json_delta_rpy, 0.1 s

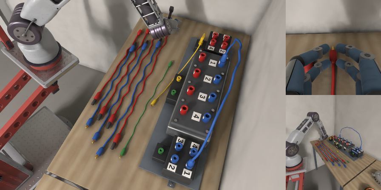R 869 -338 40, 81 25 -54, 30 -95 1, 11, tips 18 -14 145, 18 12 145, -18 13 145, -18 -13 145. Base. Camera 30 -827 852, 41 34 -85, 64 -77 1

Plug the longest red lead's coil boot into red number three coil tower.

{"arm": {"position": {"x": -0.1, "y": -0.1, "z": -1.8}, "grip": 0.07, "thumb": {"thumb_x": 0.0, "thumb_y": 6.9, "thumb_z": -2.7}, "index": {"index_x": 0.0, "index_y": -9.8, "index_z": -3.9}, "middle": {"middle_x": 0.0, "middle_y": -9.7, "middle_z": -3.9}, "ring": {"ring_x": 0.0, "ring_y": 10.2, "ring_z": -4.3}}}
